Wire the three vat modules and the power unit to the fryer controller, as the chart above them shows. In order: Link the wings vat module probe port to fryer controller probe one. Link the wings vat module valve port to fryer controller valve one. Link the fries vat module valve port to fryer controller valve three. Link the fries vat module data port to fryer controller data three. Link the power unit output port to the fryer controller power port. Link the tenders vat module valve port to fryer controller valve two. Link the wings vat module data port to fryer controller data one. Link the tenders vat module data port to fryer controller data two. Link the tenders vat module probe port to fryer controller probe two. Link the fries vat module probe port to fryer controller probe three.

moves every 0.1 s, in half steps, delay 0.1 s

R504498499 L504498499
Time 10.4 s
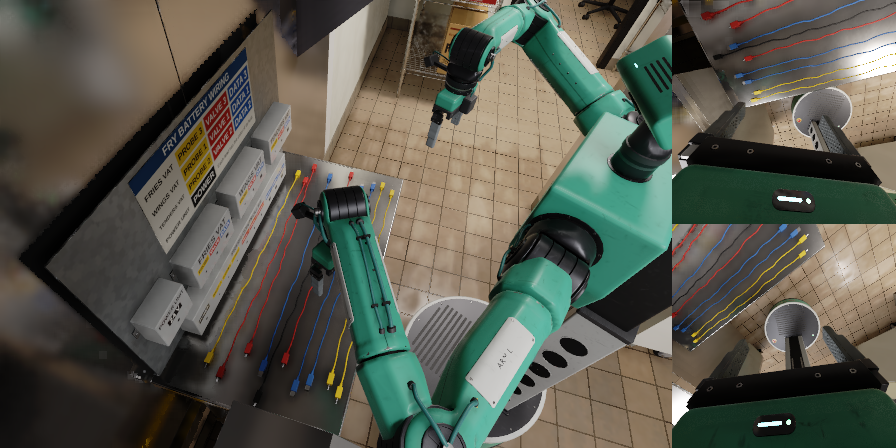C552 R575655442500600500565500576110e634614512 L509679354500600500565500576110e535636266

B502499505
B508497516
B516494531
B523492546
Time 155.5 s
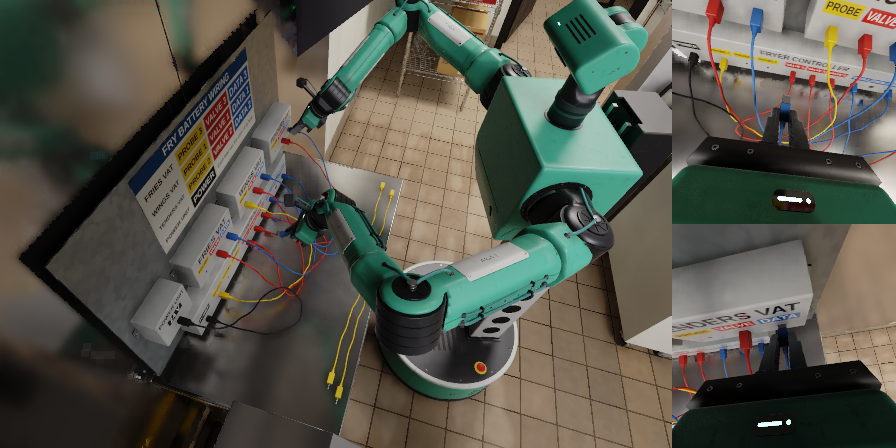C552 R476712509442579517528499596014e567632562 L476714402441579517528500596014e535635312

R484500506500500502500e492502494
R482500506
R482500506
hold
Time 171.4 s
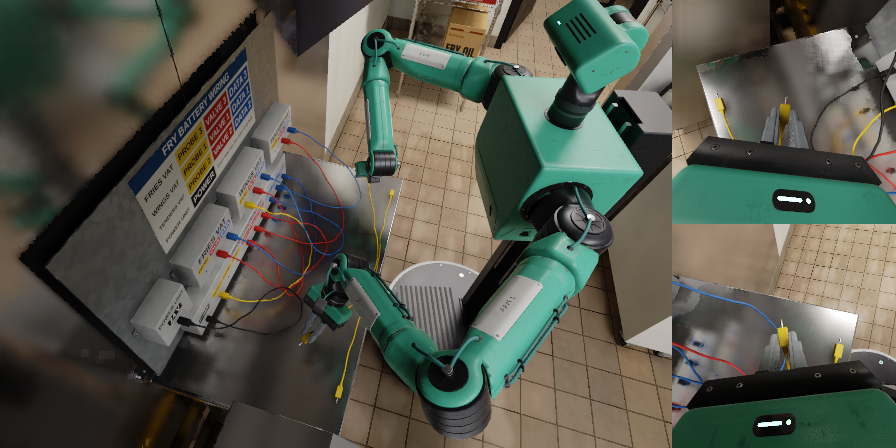C552 R537735488487579561598500521014e543650538 L491732340454579459434500575014e552648287

R458460491500468500500 L465462541500536500500
R460462491500470500500 L463468543502534500500e492476508
R458464491500470502500 L459476545502534500500
R454466491500470502500 L459486549500536500500
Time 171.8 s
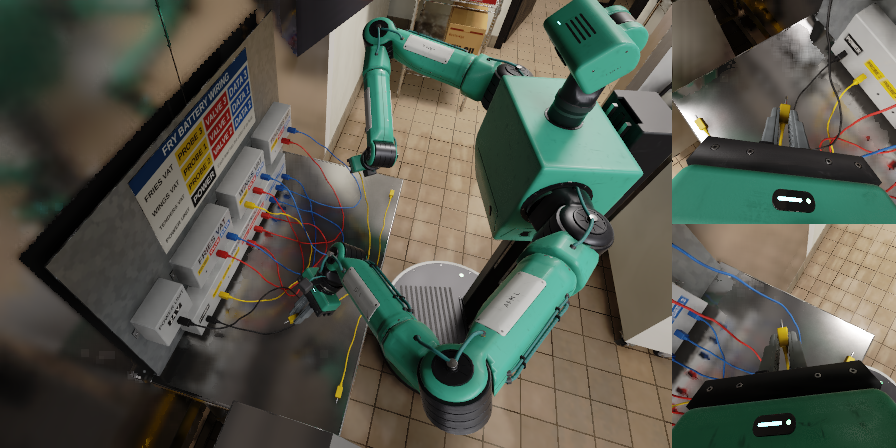C552 R527727486474579556590500543014e543642539 L482724350445579473457500590014e550643289

R452470491500470500500 L459490551500536502500
R450474489500470500500 L459492551500536502500
R450478489500468500500 L457492551500536500500e483492520
R450478487500468500500e508474506 L459494551502536500500e481490523
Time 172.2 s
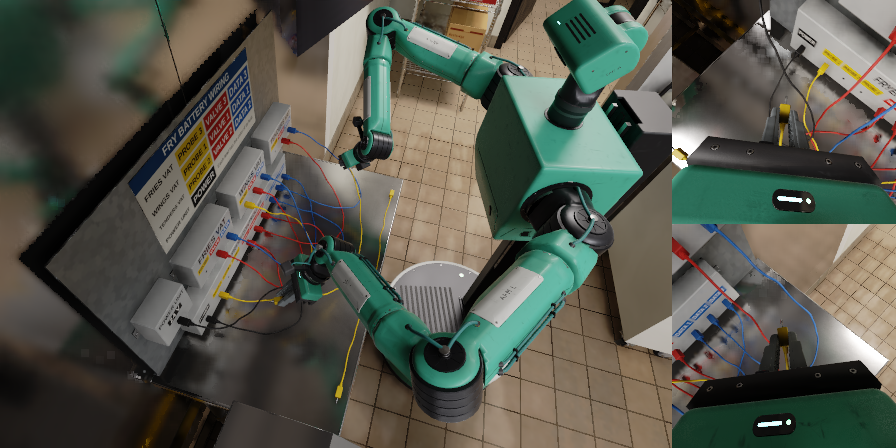C552 R516721483461579548578500563014e545636541 L472723361440579489483500599014e547642294

R448478489500470502500e508474504 L461494551502536500500e479492523
R448478487500470502500 L459492551500536502500e477494531
R450480487500470500500 L459494551500534502500
R448478487498470500500 L457496549502532500500
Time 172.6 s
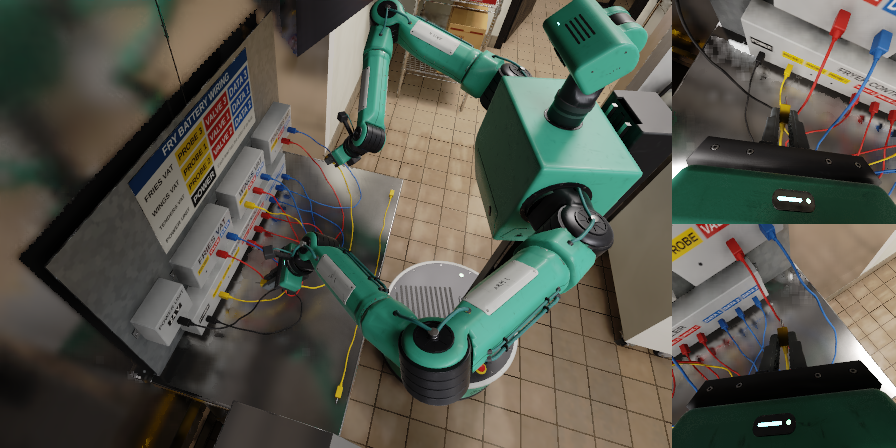C552 R504716481451578538561499580014e547631542 L463722372439579506510500599014e542640299

R448478487498468500500 L453506543502526500500
R450478487500468500500 L447516535500518502500
R452480487500472502500 L447530527500510502500e465520555
R448482491500474502500 L451544521
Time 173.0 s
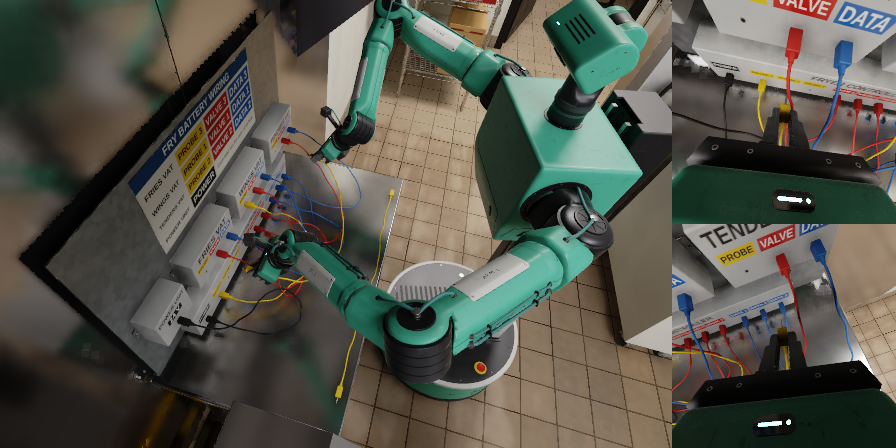C552 R493713478445579527543499590014e549629544 L453723380441579516527500596014e538642305

R446488497500480500500e500492498 L462554513500500500500
R446494505500488500500 L478560507
R450500509 L490564504
R454504511 L496560502
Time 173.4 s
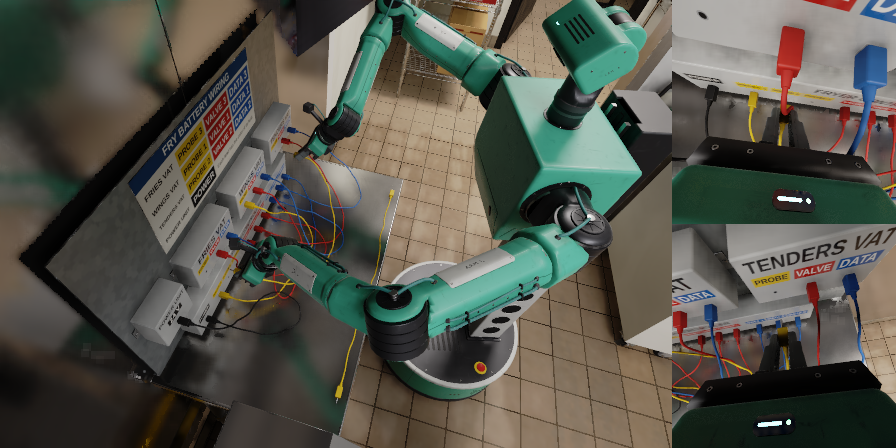C552 R479711478441579518528499596014e549628544 L443737383441579517528500596014e532651316

R464504509 L498544502
R478502507 L500528500
L502510500
hold
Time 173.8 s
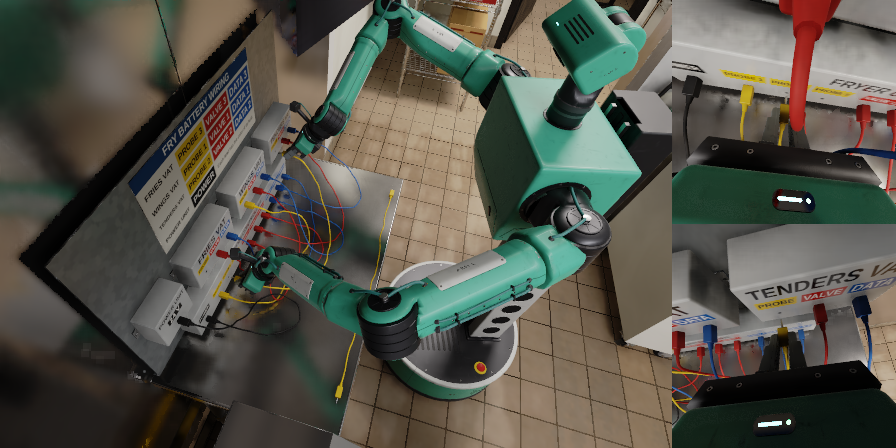C552 R472712480441579518528499596014e548629543 L442746383441579517528500596014e532656317

R502496500
hold
hold
hold
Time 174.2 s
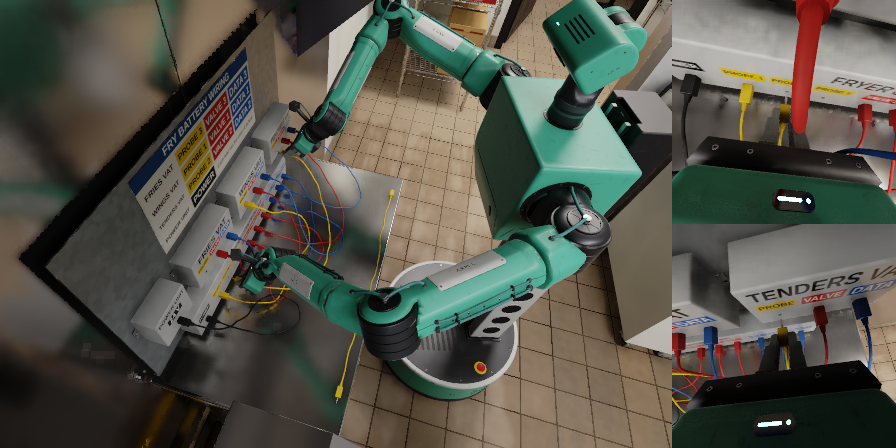C552 R472712480441579518528500596014e548629543 L442746383441579517528500596014e532656317

R500498500500498500500 L500498500
R496498502 L496496500498498500500
R494498502 L494496502
R492500502 L494496504
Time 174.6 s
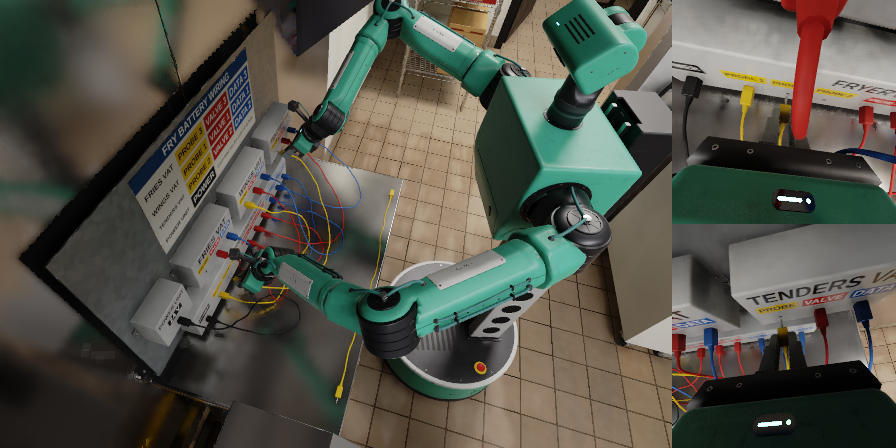C552 R471712480441579517528500596014e548629543 L441745384441579516527501596014e531656319

R492498502 L494498502
R492498502 L492498502
R492498502500500500500 L492498502e492498518
R490496504 L490498502
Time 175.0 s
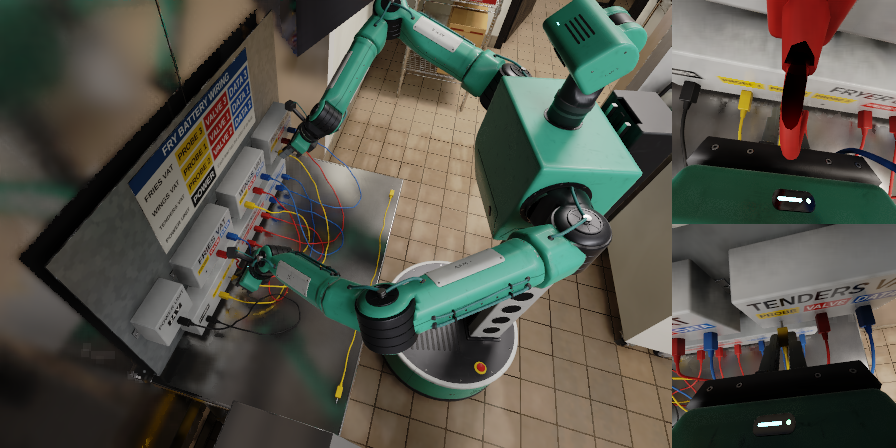C552 R469712481441579517527499596014e548629542 L440745384441579516527501596014e531656320

R488496504 L488500502
R486498504 L488500502
R486498504 L488500502
R482498506500500502500 L486500502
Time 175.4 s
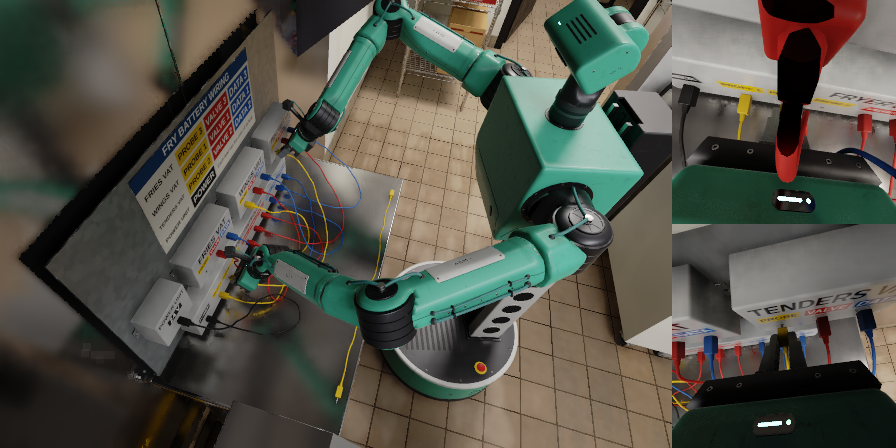C552 R468712481442580517527499596014e548629542 L439745385441579516527501596014e530656322

R480498507 L484500504
R478498507 L480500505
R482498506 L482500504
hold
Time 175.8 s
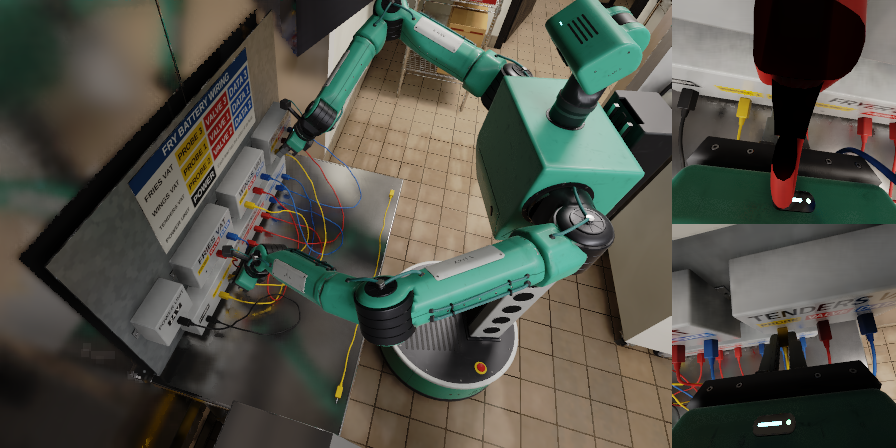C552 R467712481443580517527499596014e547630541 L437745385442580516527501596014e530657324

hold
R494498502 L498498500
R504498500 L506498498
R508496500 L508496498
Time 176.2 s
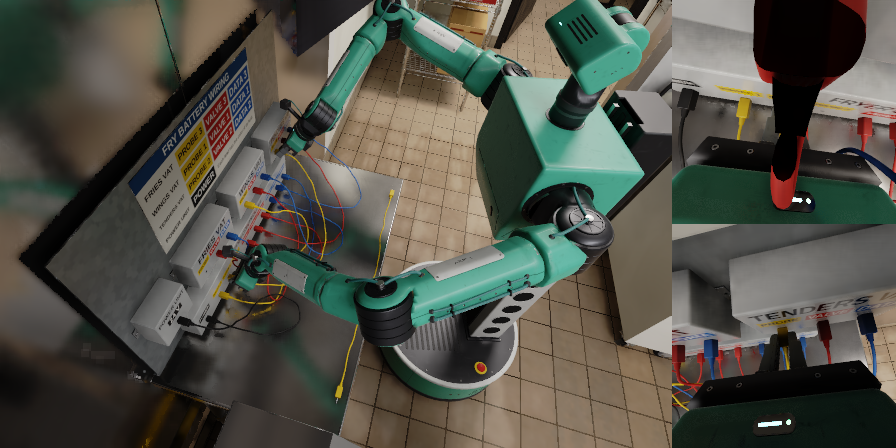C552 R467712481442580517528500596014e547630542 L437745385441579516527501596014e530656322

hold
L506496500
hold
R504496500
R498496502
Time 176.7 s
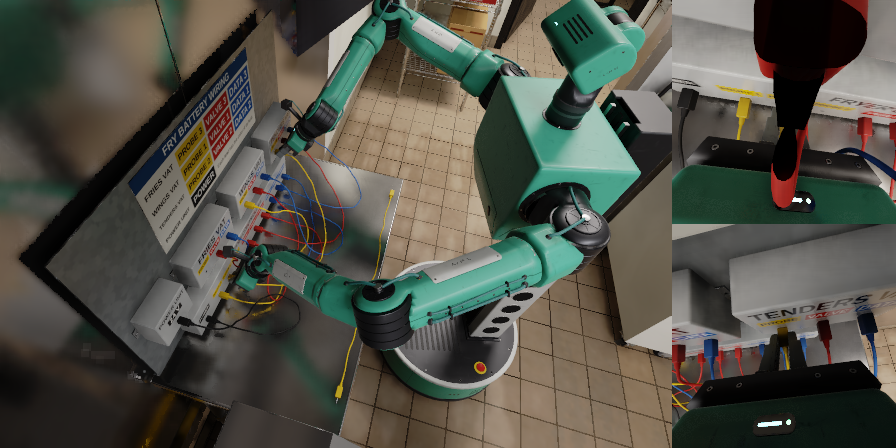C552 R467712481441579517527500596014e548629543 L437745385441579516527501596014e530656322

R490496504
hold
R490496504500500504514 L506496500500500500514
R494496504
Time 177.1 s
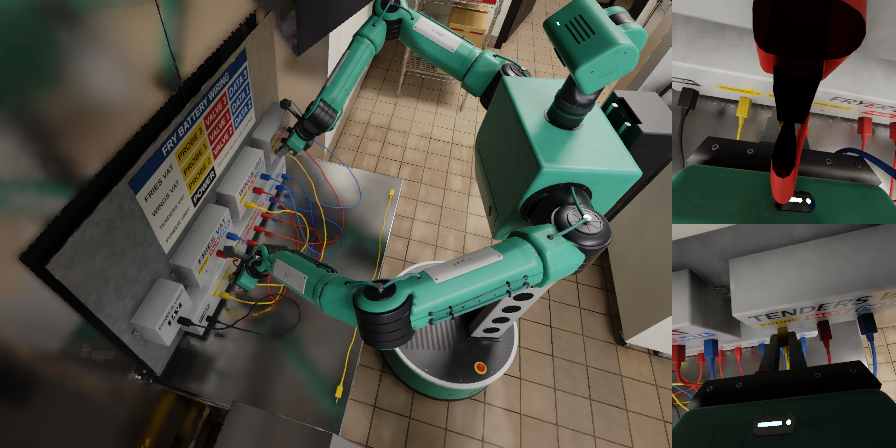C552 R467712481442580516527500596018e548630542 L438745385441579516527501596015e530656322

R500498502 L508496498
R514496496 L510492496
R522488493502500500500 L518486496
R540480489e504484500 L534472491
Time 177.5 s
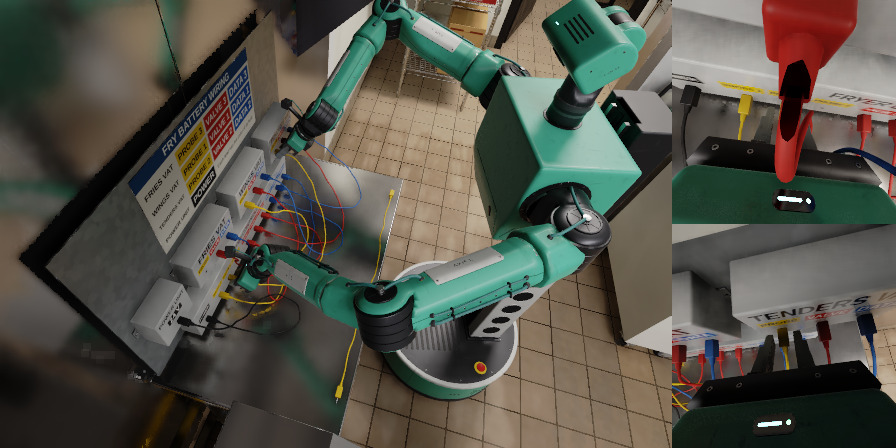C552 R468711481441579517527500596028e548630543 L439744384441579516527501596028e531656321

R558478485500502500500e508482504 L552460485e517470458
R576484482500506500500e508488506 L569448478e525462445
R590492484500510500500e504494502 L581442474e532460437
R590502490500518500500 L581440470500498500500e538466435
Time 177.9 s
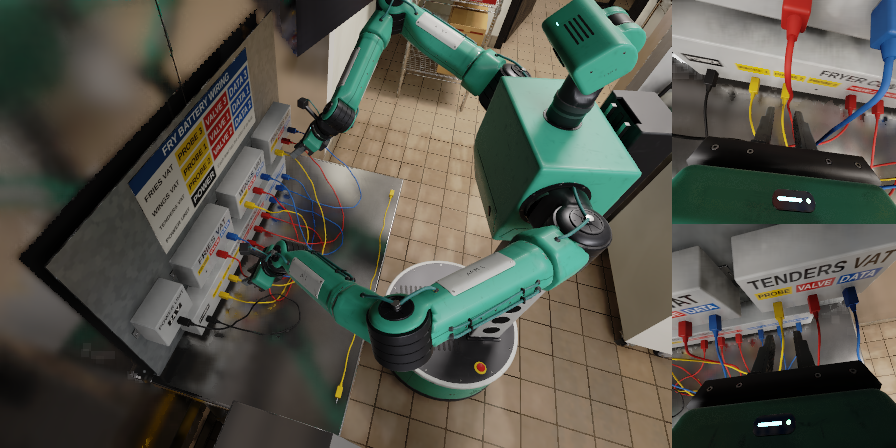C552 R484708478442579519531500595028e551626545 L454734380440579516527501596028e537647307

R586512500500528500500 L577440468500494500500e540468439
R582518504500534500500 L567448460500486500500e537470451
R582520508500536500500 L557454451500476498500e535478457
R582520506500538500500 L549456445500468498500e533484461
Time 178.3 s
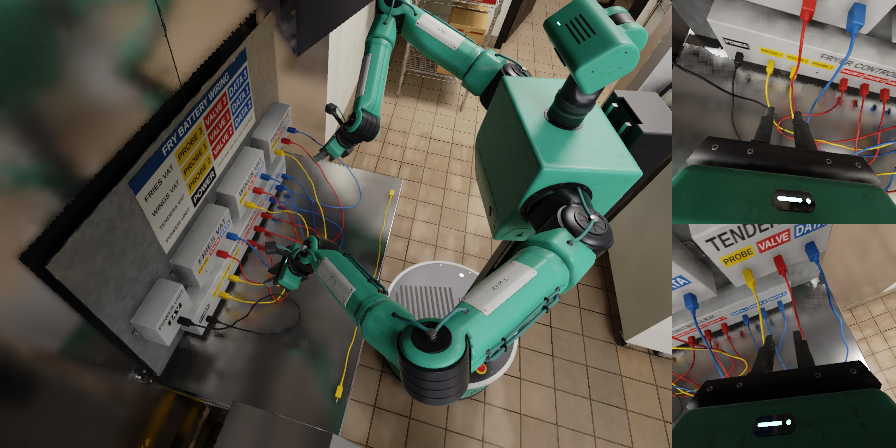C552 R502711478448579532553500585028e549628543 L469722371439579510516500599028e546641294

R582520504500538498500 L544458441500464500500e531486465
R582522500500538498500 L544466439498464500500e529490469
R584522498502538500500 L546472441498462500500e527492471
R584522498502536500500 L551486443500462498500e523500477
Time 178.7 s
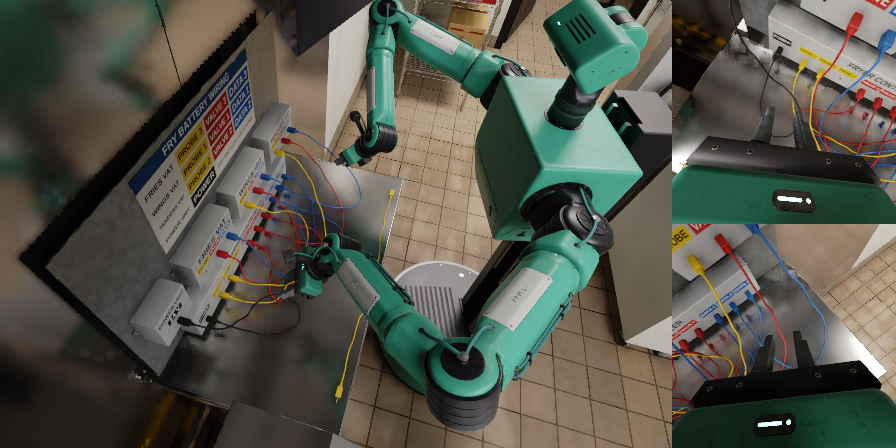C552 R520716478459579546575500567028e543633537 L479715359438578493489500599028e553638287

R582520498500536500500 L555502445500462498500e520506481
R582520498500538500500e479530473 L559514444500462500500e518512484
R584522496500538498500e475510461 L561520446498462500500
R584522496500536498500e477504459 L563522446498464500500
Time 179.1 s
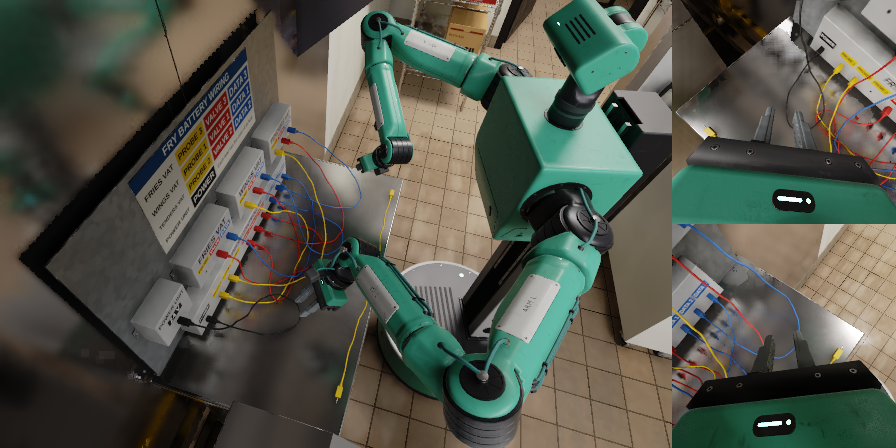C552 R538720478474579556590500543028e538638530 L492717347443579476462500592028e559640282

R584522496500536500500e479506455 L563522446500464500500
R582524498500538500500e483520464 L563522448500462500500
R576526498498538500500e489536480 L563520450500462498500
R560540506498538500500 L563522450500462498500
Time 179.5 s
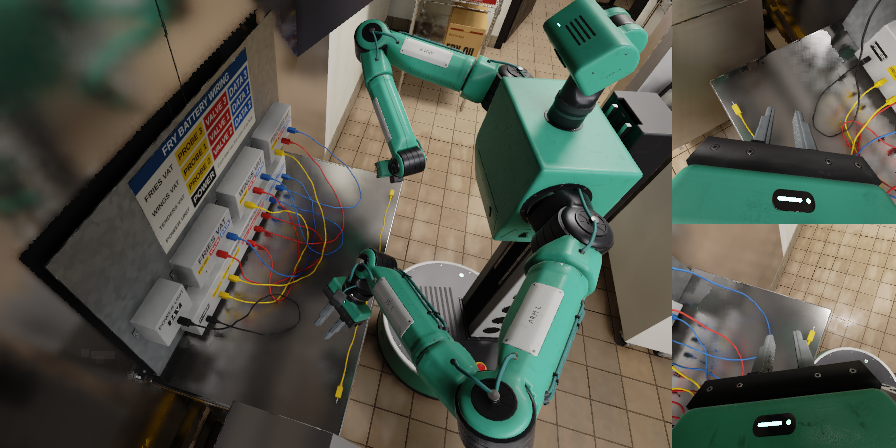C552 R556726477490579561599500516028e534642523 L505722335452579462437500578028e564644277

R542552513500536498500 L559524450500464500500
R529564519500536498500 L547532451498464500500
R519570522500536500500 L531542455498464500500
R513566522498532500500 L513552458500462500500e490518506
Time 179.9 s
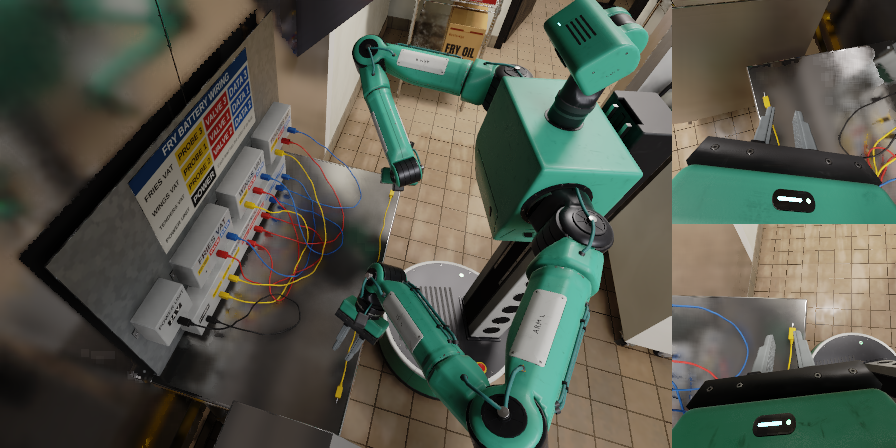C552 R563739480507579561599500488028e536655526 L515730324464579450418500558028e568649274

R511554520498526500500 L501558458500462500500
R506534512500518500500 L497560462500466498500
R504518506500510502500 L497558466500468498500
L497542472500476500500
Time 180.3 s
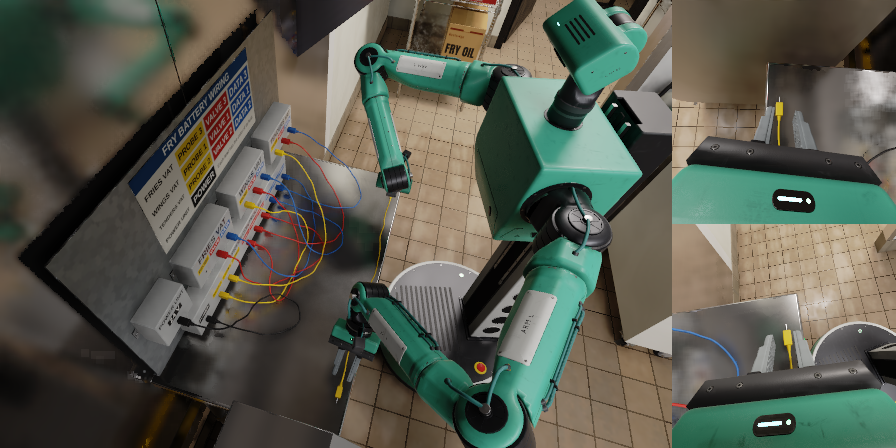C552 R564748483516578560597500474028e539660530 L515742316478579443407500536028e566653276

L500524484500486502500
L502510494500494502500
L502502500500498500500
hold
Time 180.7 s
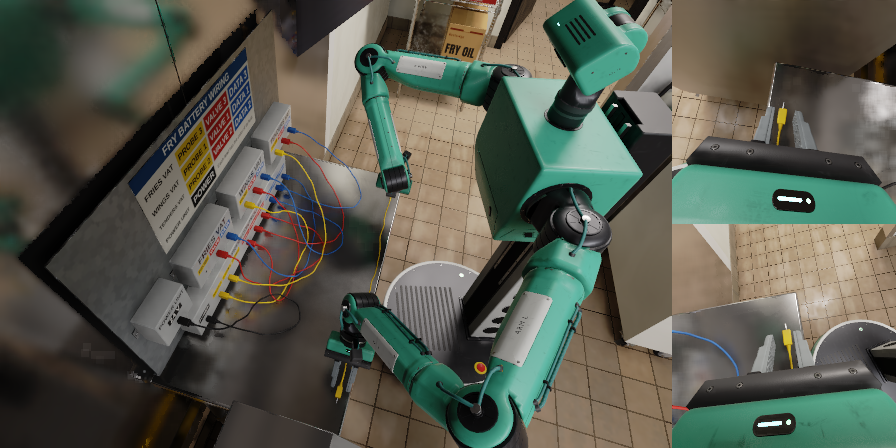C552 R564748483516579559596500474028e539661530 L515747312484579441404500527028e565657277

hold
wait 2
L502496502
R502500502 L500496504
hold
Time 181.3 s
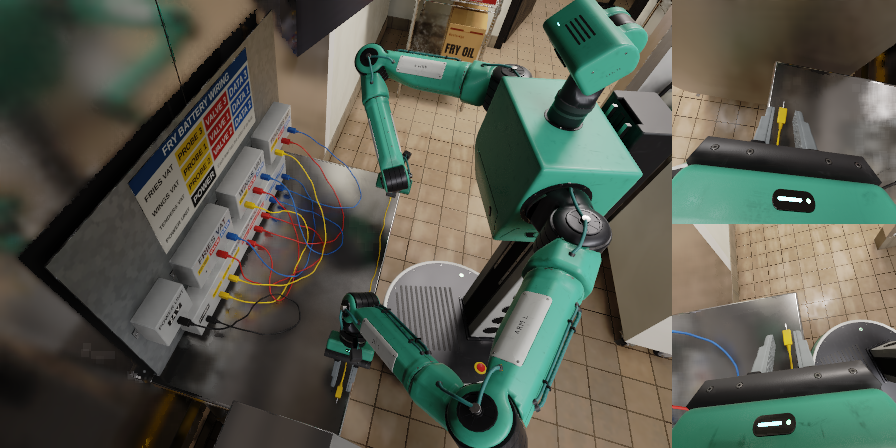C552 R564748483516579559596500474028e539661530 L515747313484579441404500527028e564657277

hold
hold
R504516504 L502516498500498500500e490504508
R506534506500502498500 L502534496500496500500e488514510
R506542506 L502540498e486516512
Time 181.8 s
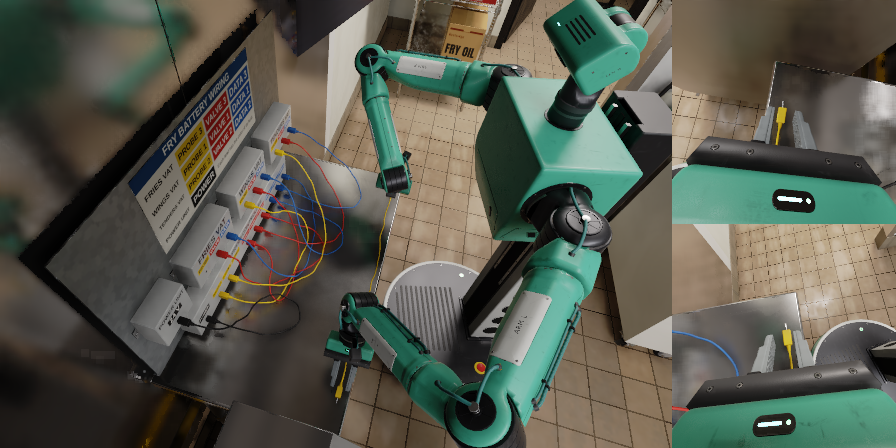C552 R565751484516579560596500473028e539663530 L514750312484579441403500526028e563658278

R504542504498502500500 L502540500
R504530502 L502528500
R502518502 L504516500
hold
